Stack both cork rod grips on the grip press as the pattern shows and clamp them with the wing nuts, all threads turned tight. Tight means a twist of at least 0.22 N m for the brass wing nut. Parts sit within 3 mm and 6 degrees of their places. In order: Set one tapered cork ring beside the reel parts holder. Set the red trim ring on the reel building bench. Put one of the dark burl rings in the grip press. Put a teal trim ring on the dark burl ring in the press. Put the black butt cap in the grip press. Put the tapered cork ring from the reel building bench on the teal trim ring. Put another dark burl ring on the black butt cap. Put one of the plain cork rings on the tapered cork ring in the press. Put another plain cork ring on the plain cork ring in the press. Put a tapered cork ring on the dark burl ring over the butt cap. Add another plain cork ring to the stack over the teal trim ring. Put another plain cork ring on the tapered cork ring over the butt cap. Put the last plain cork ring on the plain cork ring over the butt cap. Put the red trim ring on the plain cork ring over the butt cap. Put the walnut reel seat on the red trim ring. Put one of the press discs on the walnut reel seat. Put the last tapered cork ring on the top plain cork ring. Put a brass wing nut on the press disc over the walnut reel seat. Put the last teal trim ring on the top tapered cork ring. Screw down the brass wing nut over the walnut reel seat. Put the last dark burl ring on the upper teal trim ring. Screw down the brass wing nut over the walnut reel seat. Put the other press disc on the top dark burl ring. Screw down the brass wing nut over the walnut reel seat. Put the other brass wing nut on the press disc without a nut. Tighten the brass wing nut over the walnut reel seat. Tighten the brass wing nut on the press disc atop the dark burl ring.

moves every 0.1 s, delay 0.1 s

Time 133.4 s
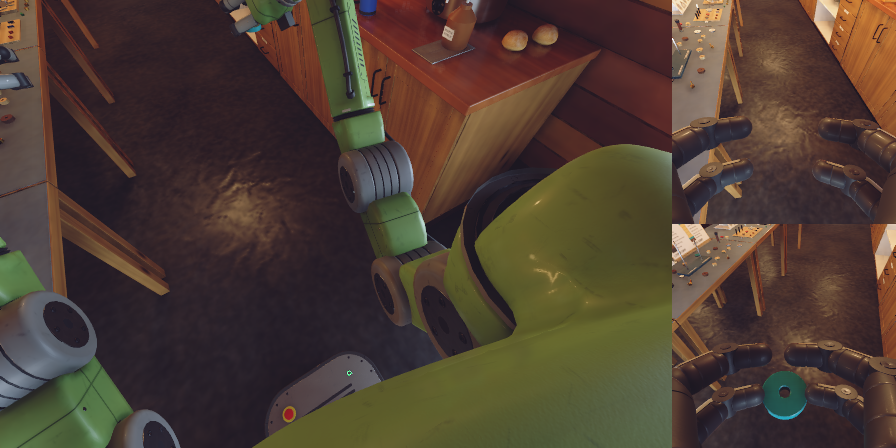C558 R455562412435550557566500575008t518484628i518508627m482524630r482477630e516583323 L363562357469551581593500536046t518531631i518469631m482469631r482531631e419578259

B534501501
B542502501
B546502501
B546502500
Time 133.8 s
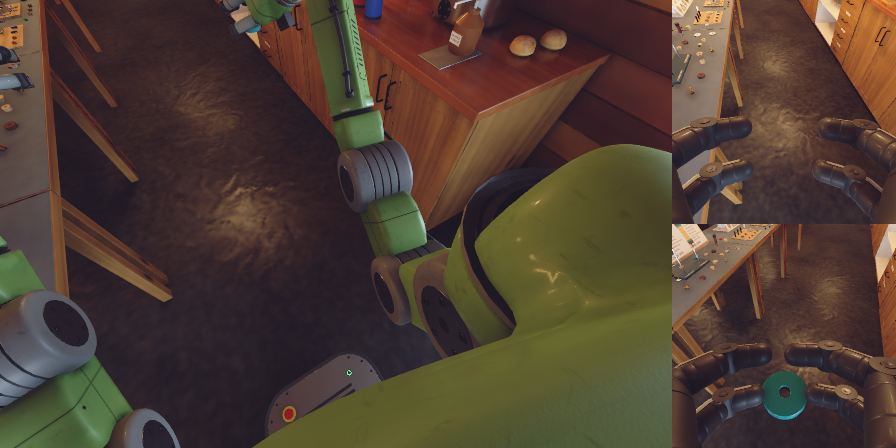C558 R455562413435550557566500575008t518484628i518508627m482524630r482477630e516582324 L362562358469550581593500536046t518531631i518469631m482469631r482531631e419578260

B544502500
B537502500
B528501501
B517501501
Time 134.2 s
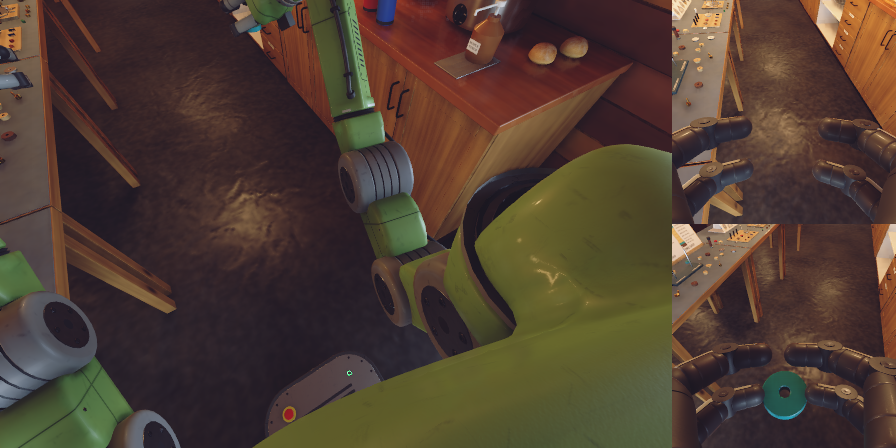C558 R455563412435550557566500575008t518484628i518508627m482524630r482477630e517582322 L363562357469551581593500536046t518531631i518469631m482469631r482531631e420578257

hold
hold
B500500500
B502500500
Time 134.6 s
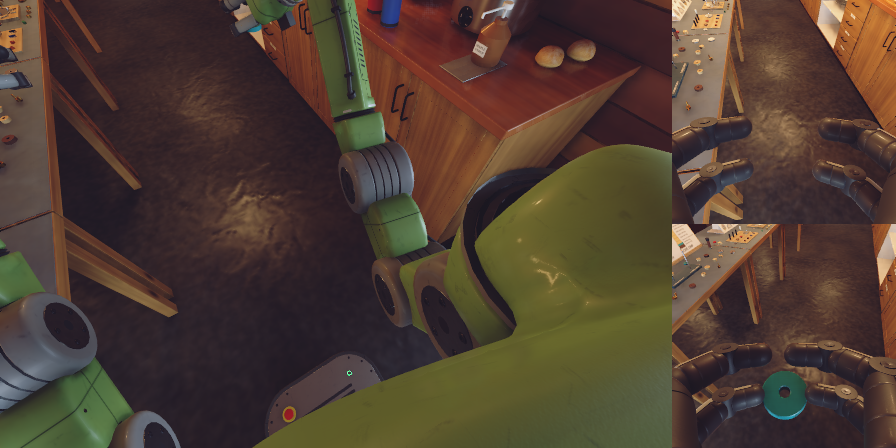C558 R456562411435550557566500575008t518484628i518508627m482524630r482477630e517583322 L363562357470551581593500536046t518531631i518469631m482469631r482531631e420578257

B503500500
B504500500
B504500500
B505500500
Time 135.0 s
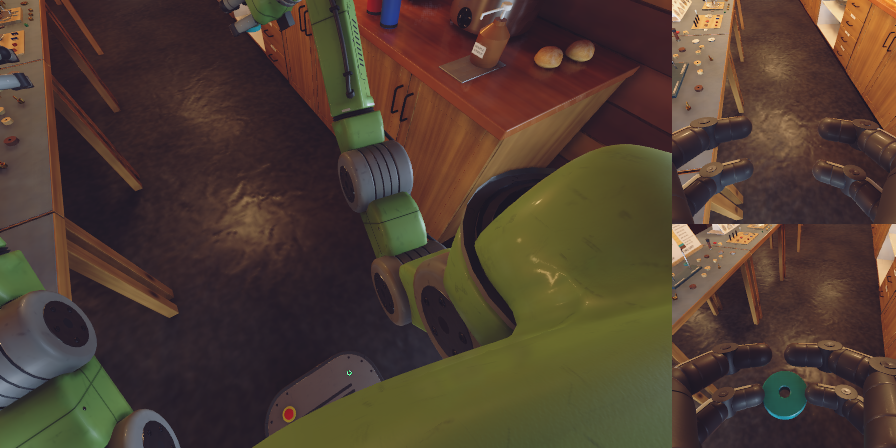C558 R455562412435550557566500575008t518484628i518508627m482524630r482477630e516582323 L363562358470551581593500536046t518531631i518469631m482469631r482531631e419578259

B505500500
B505500500
B506500500
B507500500
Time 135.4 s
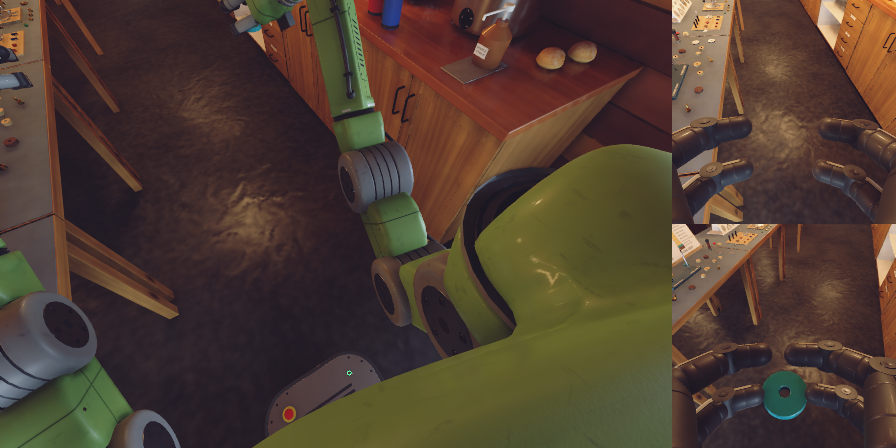C558 R455562412435550557566500575008t518484628i518508627m482524630r482477630e516583323 L363562357469550581593500536046t518531631i518469631m482469631r482531631e419578259

B508501500
B508501500
B508500500
B508500500
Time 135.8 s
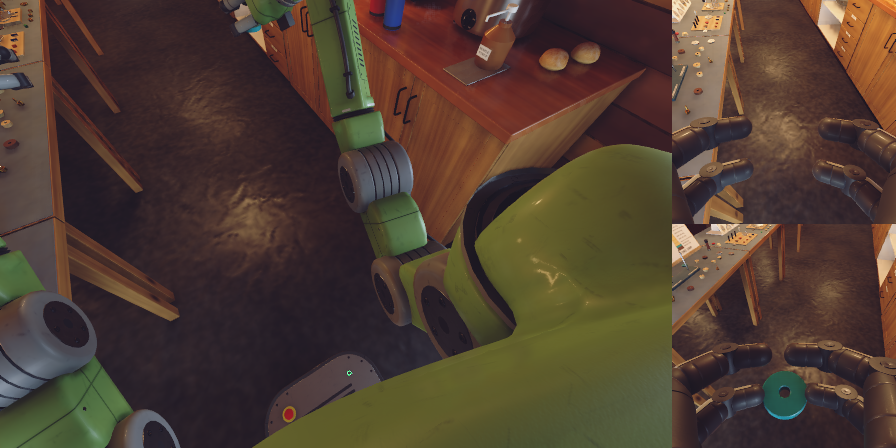C558 R455562412435550557566500575008t518484628i518508627m482524630r482477630e516582323 L363562357469551581593500536046t518531631i518469631m482469631r482531631e419578258

B509500500
B510501500
B510501500
B510501500
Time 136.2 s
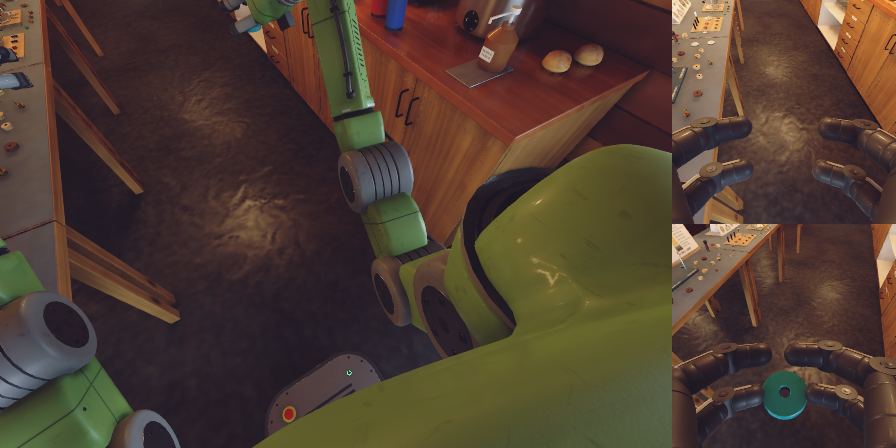C558 R455562412435550557566500575008t518484628i518508627m482524630r482477630e516583323 L363562357469550581593500536046t518531631i518469631m482469631r482531631e419578259

B511500500
B511500500
B511500500
B511501500
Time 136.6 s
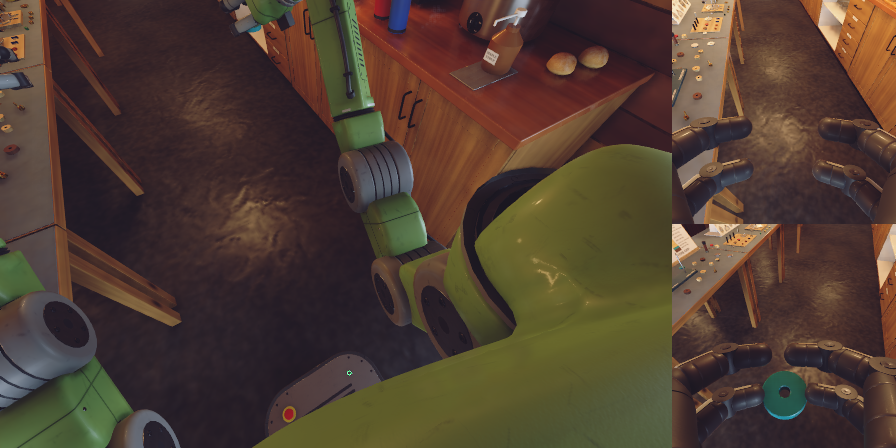C558 R455562412435550557566500575008t518484628i518508627m482524630r482477630e517582323 L363562357469551581593500536046t518531631i518469631m482469631r482531631e420578259

B512501501
B512501501
B512500500
B512500500
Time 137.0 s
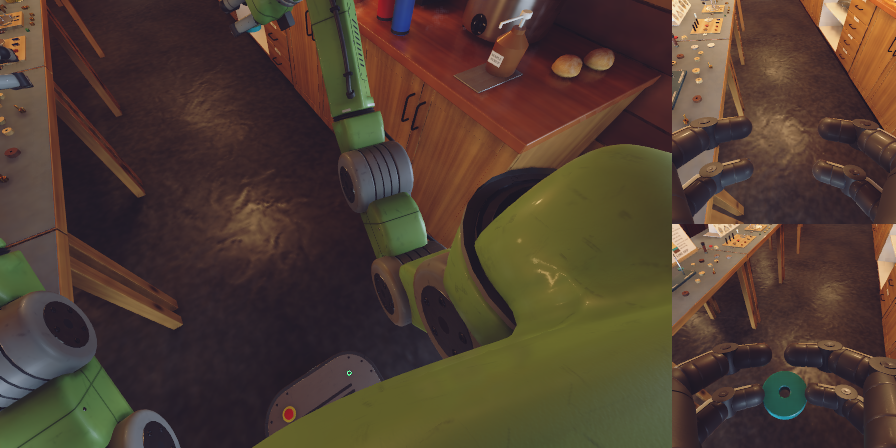C558 R455562412435550557566500575008t518484628i518508627m482524630r482477630e516583323 L363562357469551581593500536046t518531631i518469631m482469631r482531631e419578259

B512500500
B512501500
B511501500
B511501500
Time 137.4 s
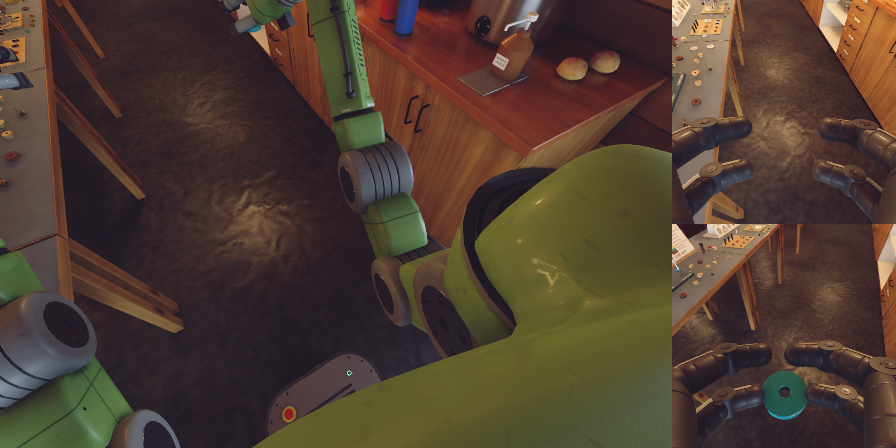C558 R455562412435550557566500575008t518484628i518508627m482524630r482477630e516583323 L363562357469551581593500536046t518531631i518469631m482469631r482531631e419578258

B511500500
B511500500
B511500500
B511501500
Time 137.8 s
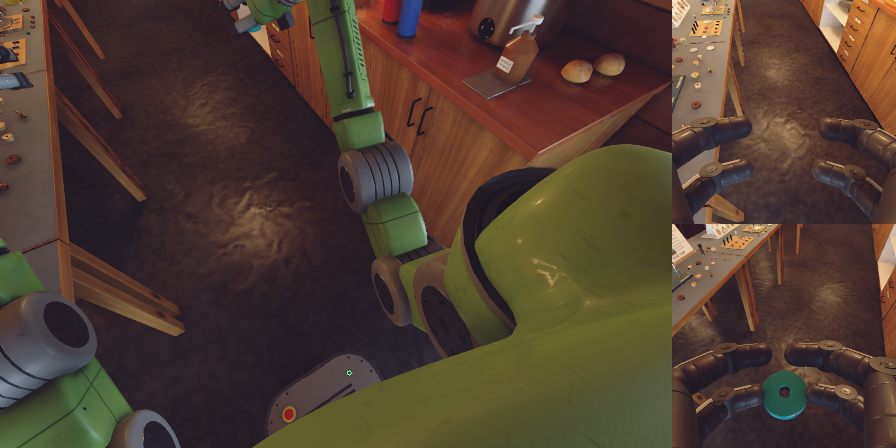C558 R455562412435550557566500575008t518484628i518508627m482524630r482477630e517583323 L363562357469551581593500536046t518531631i518469631m482469631r482531631e420578259

B510501500
B510500501
B509500501
B509500500
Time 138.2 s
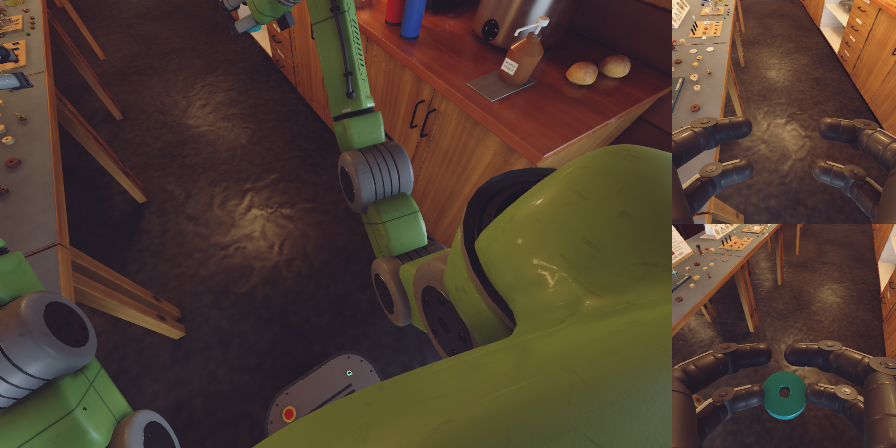C558 R455562412435550557566500575008t518484628i518508627m482524630r482477630e517582323 L363562357469551581593500536046t518531631i518469631m482469631r482531631e420578258

B509501500
B509501500
B508500500
B507500500
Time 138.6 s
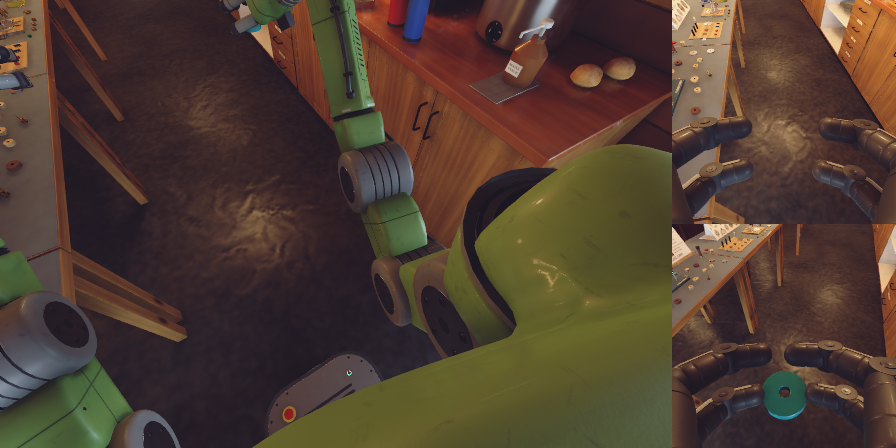C558 R455562412435550557566500575008t518484628i518508627m482524630r482477630e516583323 L363562357469551581593500536046t518531631i518469631m482469631r482531631e419578259

B506500500
B506501500
B505500500
B505500500
